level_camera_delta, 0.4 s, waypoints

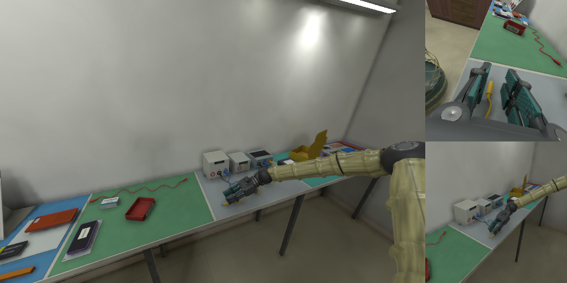R 87 585 584, -87 45 -21, -24 0 97, 31. Camera 637, 0 40 92, 100 0 0

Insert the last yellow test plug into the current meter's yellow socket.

R500523496501500500491
